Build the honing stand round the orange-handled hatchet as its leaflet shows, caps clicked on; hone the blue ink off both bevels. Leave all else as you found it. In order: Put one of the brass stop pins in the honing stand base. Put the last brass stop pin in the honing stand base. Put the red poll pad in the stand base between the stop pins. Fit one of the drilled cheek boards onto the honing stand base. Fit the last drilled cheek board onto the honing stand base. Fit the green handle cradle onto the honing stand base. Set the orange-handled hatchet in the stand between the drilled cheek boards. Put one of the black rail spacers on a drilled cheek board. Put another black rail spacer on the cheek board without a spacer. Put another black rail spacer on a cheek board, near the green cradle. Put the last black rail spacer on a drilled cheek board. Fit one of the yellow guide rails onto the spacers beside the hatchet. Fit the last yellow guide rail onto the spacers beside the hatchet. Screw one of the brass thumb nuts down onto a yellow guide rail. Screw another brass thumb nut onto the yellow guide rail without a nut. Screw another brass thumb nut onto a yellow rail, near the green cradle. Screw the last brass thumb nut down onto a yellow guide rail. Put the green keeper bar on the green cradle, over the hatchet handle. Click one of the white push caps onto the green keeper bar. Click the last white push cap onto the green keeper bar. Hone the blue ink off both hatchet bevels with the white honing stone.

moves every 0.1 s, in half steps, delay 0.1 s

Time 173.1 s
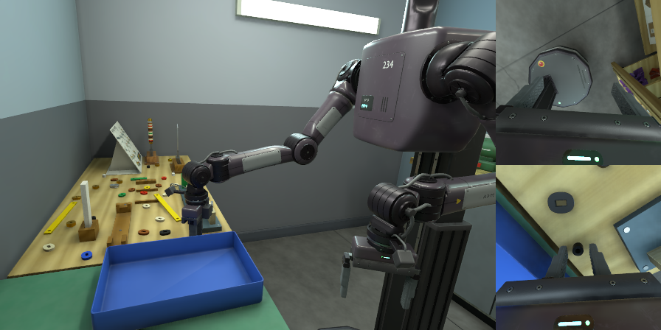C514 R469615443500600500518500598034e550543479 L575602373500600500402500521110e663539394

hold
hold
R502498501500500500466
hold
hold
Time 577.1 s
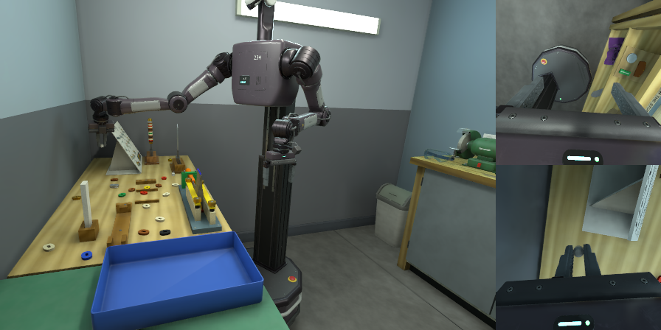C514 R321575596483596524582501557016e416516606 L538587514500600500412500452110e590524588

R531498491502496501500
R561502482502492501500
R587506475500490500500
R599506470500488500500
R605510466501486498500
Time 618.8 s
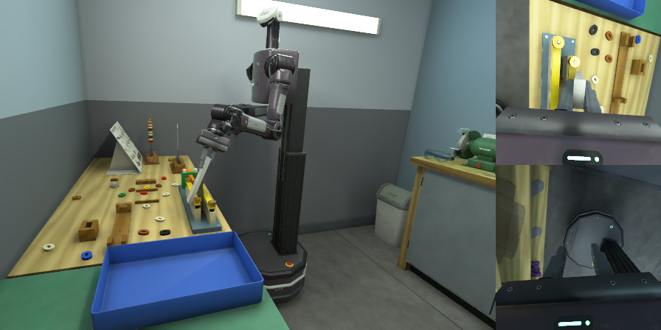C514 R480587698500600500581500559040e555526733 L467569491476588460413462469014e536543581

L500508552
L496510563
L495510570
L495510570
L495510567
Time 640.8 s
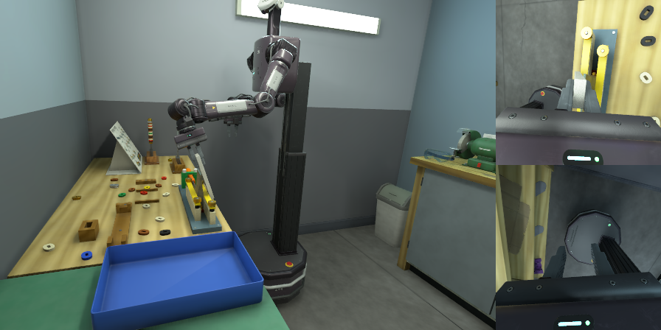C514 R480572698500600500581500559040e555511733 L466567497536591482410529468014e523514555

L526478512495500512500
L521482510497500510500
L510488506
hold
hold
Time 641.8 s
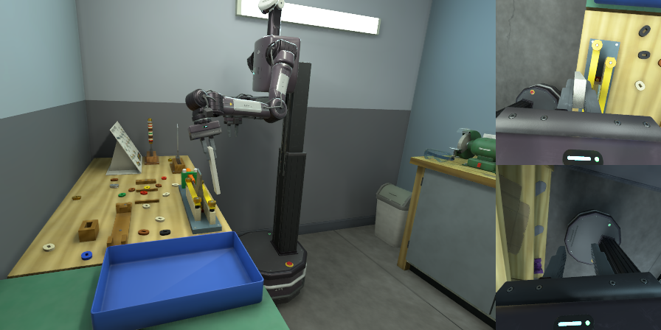C514 R481572698500600500581500559040e555511733 L476559493527594481412517456014e534518557

L533472455495478509500
L512484452495480506500
L488490453493480508500
L471494457493480508500
L453496465493480508500
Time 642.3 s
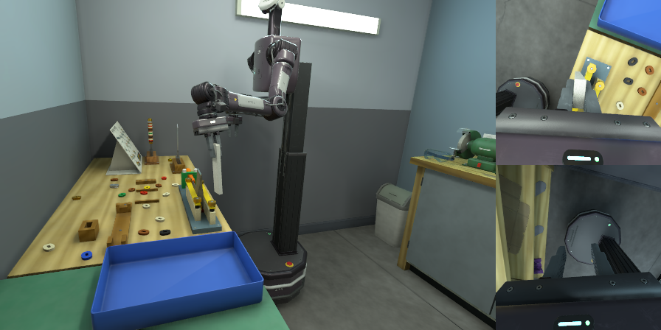C514 R480572698500600500581500559040e554511733 L477555480524595481421507439014e529514552

L440494475491478508500
L444494486492480506500
L457494492495486506500
L477496496
hold
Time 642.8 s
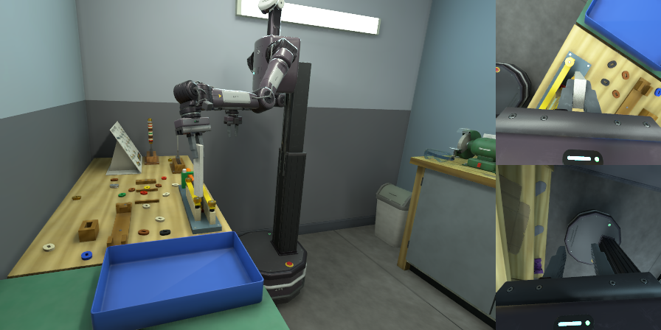C514 R480572698500600500581500559040e555511732 L465555474522595480431500427014e518507548

hold
hold
hold
hold
L499496504
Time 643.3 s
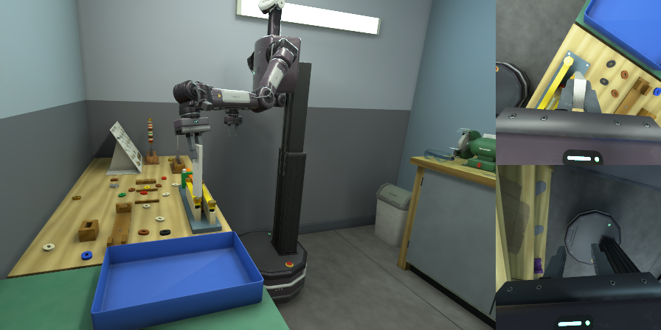C514 R480572698500600500581500559040e555511732 L465555474521596480431500428014e518507548

hold
hold
hold
B500502498
B501508494
B503516487
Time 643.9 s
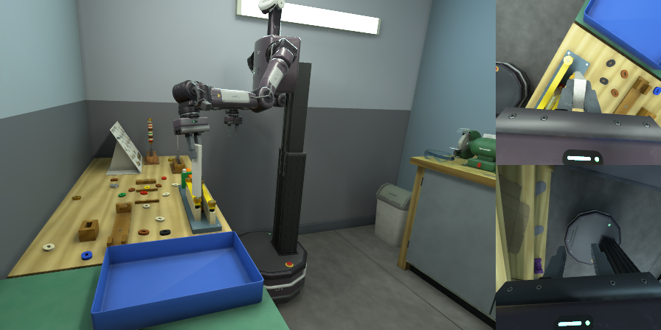C514 R481572698500600500581500559040e556511731 L463555474521595479430500428014e517507547

L501500498 B504525480
B506533473
B507540468
B508546463
B509550459
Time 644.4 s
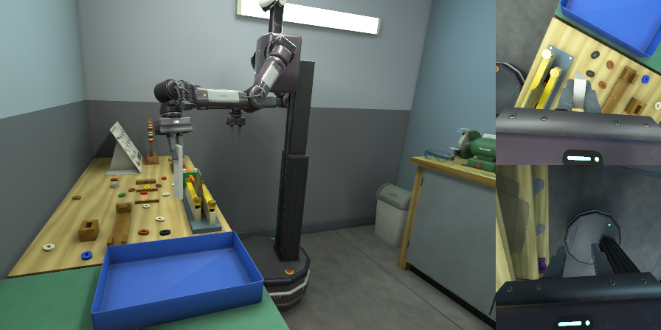C514 R487572685500600500587500550040e565511711 L445555465519595477423500436014e506507532

B511554456
B511556455
B511557454
B511556453
B511555455
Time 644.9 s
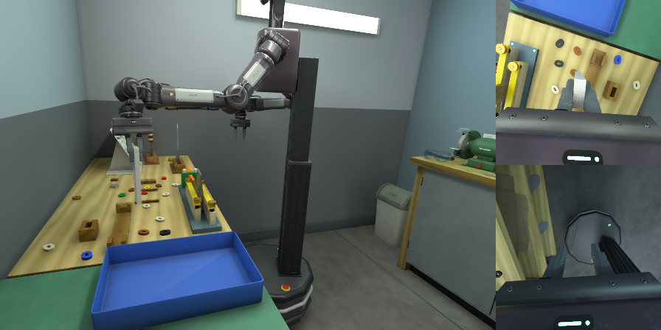C514 R494572663500600500594500534040e575511675 L414555453515596474413500450014e486507509

B510552457
B509549460
B508543465
B507537470
B506530476
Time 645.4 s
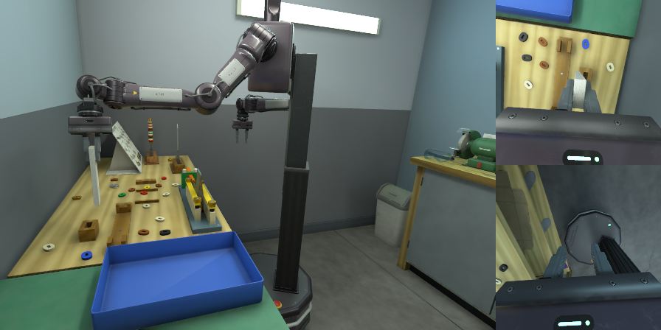C514 R497572643500600500598500518040e578511644 L386556448511596472407500464014e467507493

B504523481
B502514488
B501506495
hold
hold
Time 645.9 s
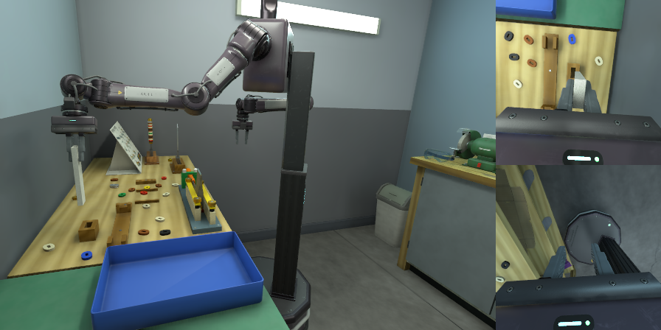C514 R497572640500600500599500516040e579511635 L380555448510596472406500467014e461507489

hold
hold
hold
L506516501
R503500503 L511534505
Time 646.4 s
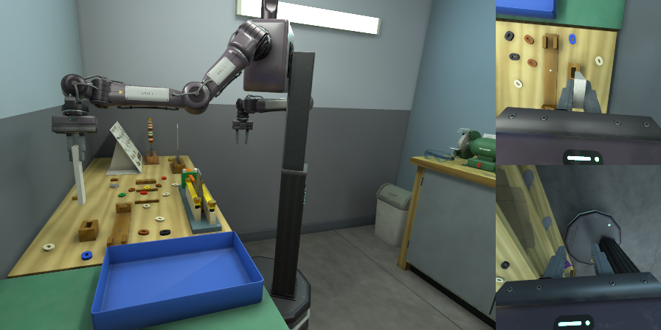C514 R497572640500600500599500516040e579511636 L380557448510596472406500467014e461507490

L517546508500498500500
L515548506
L513544505
L509530504498498500500
L506512501
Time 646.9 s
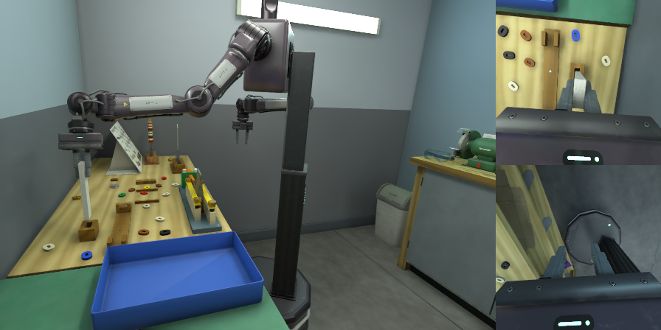C514 R497572640500600500599500516040e579511636 L383570449511595472406500466014e463510492

hold
L503496503
L503496503
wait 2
L504494501
hold
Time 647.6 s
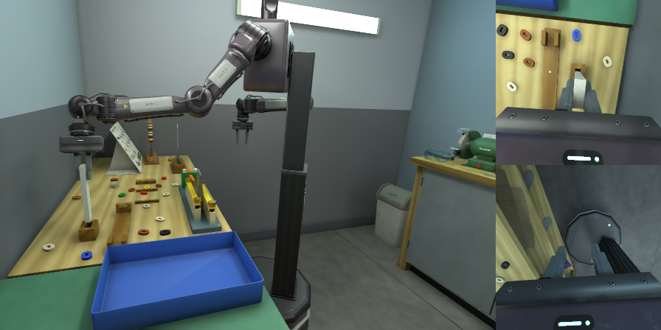C514 R497572640500600500599500516040e579511636 L383570449510595472406500466014e463510493

hold
hold
L502498499
L503502497
L503502495
L505504495500502500500
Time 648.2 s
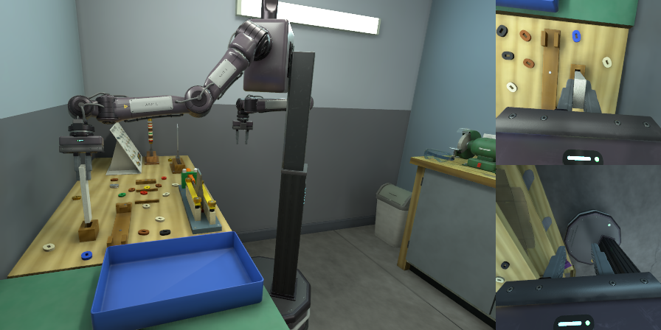C514 R497572640500600500599500516040e579511636 L383571448511595472406500466014e463510492

L505504495
L504506499
L502506500
L501508502
L501506502
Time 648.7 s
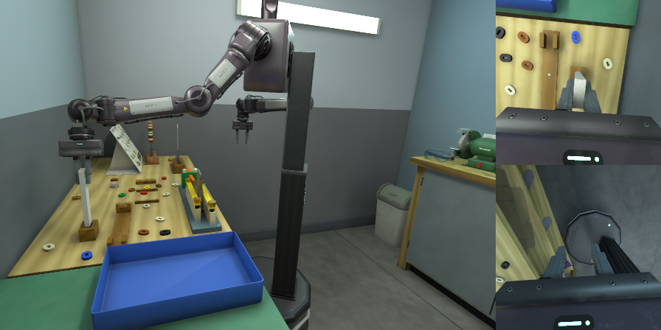C514 R497572640500600500599500516040e579511636 L384573447511595472406500466014e462509493

L504510501
L504512501
L502498500
hold
hold
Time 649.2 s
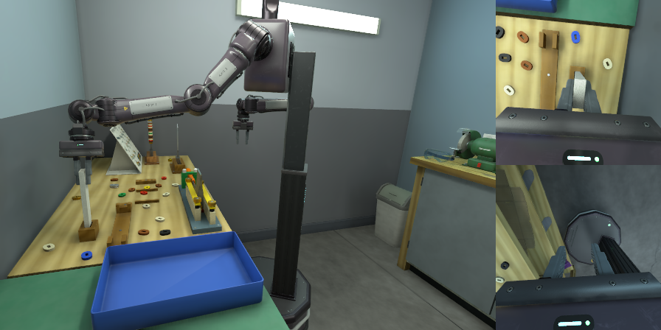C514 R497572640500600500599500516040e578511636 L383573447510595471406500466014e462509493

hold
L505492503
L505492503498500501500
L505490503
L507478506500500502500
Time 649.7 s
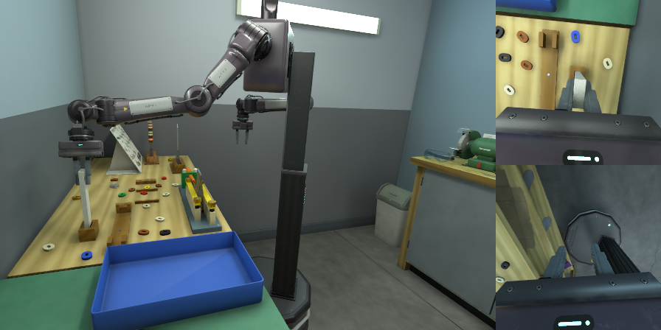C514 R497572640500600500599500516040e579511636 L384573447510595471406500466014e463510493

L506474508
L505484505
L503492503
hold
hold
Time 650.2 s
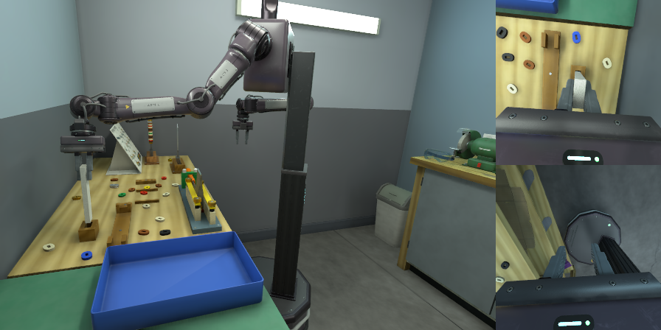C514 R497572640500600500599500516040e579511636 L384570448509595471406499466014e464511492

L502498500
L500502500
L500506500
L500508502500502500500
L501508502
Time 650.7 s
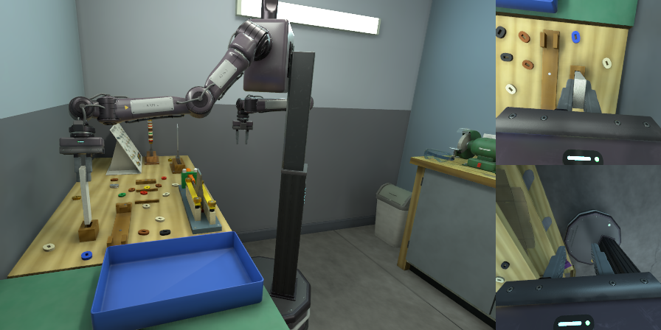C514 R497572640500600500599500516040e579511636 L384572448510595471406500467014e463510493

L501506502
L501506502
L502506500
L504508501
L503504503
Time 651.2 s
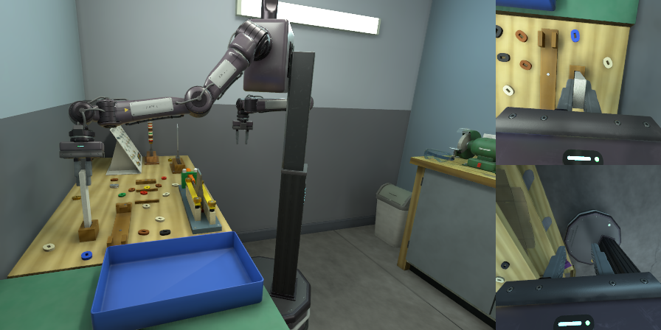C514 R497572640500600500599500516040e579511636 L383575448509595472406500467014e462510493

hold
hold
L504518501
L504538501
L501536502
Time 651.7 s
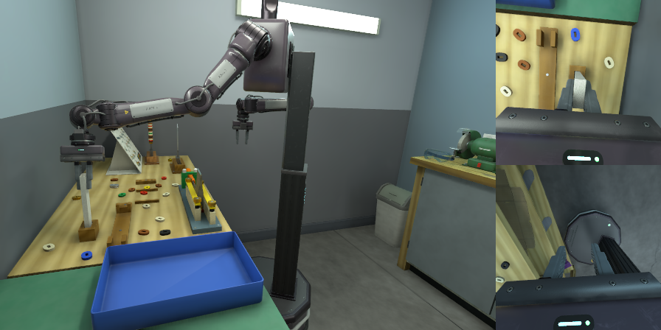C514 R497572640500600500599500516040e579511636 L384580448510595472406500467014e461510494

L501522502500500500522
L503510503
hold
hold
L502498500
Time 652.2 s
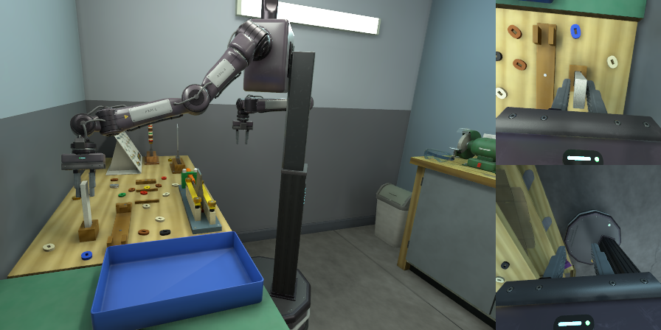C514 R497572640500600500599500516040e579511636 L384583448510595472406500467036e460509495

hold
hold
hold
L504468501
L506438501
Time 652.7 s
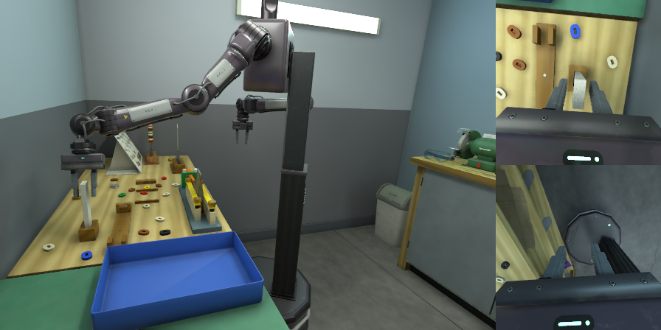C514 R497572640500600500599500516040e579511636 L383581448510595472406500467036e461509494

L511428505
L520434511
L540446522
L562460535
L580470546
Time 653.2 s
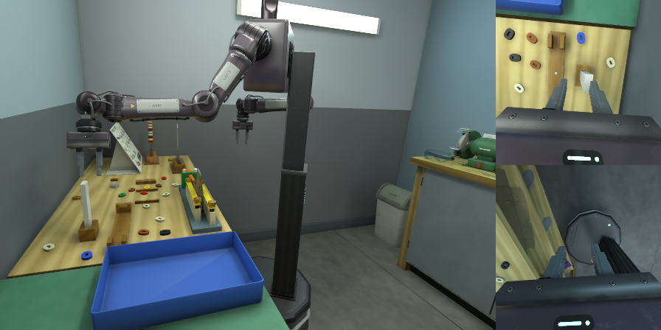C514 R497572640500600500599500516040e579511636 L391565452509595471406499467036e473516491

L585474549
L573478540
L555484529
L529492515
hold
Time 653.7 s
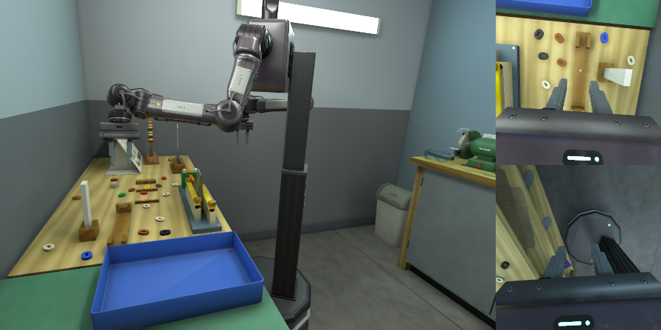C514 R497572640500600500599500516040e578511636 L408560461509595471405499467036e490521488

hold
hold
hold
hold
hold
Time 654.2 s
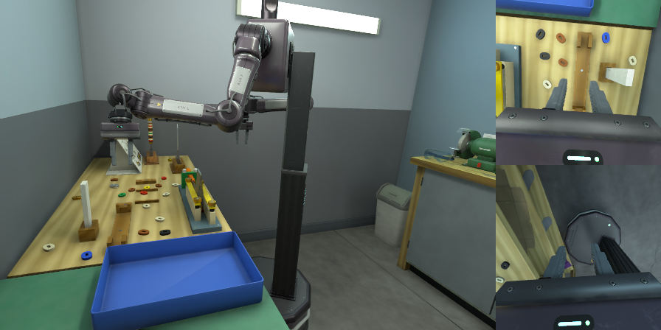C514 R497572640500600500599500516040e578511636 L408560461510595472406500467036e489520488

L502500500
L502500500
hold
hold
hold
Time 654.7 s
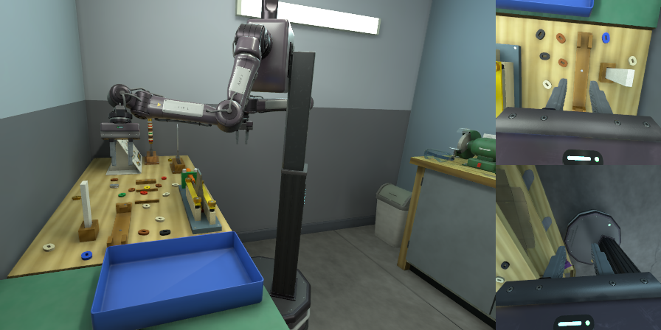C514 R497572640500600500599500516040e578511636 L408561461510595472406500467036e489520488

hold
hold
hold
hold
hold
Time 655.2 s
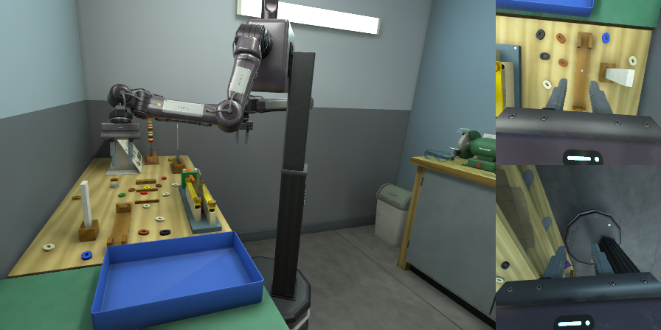C514 R497572640500600500599500516040e578511636 L408561461510595472406500467036e489520488

done
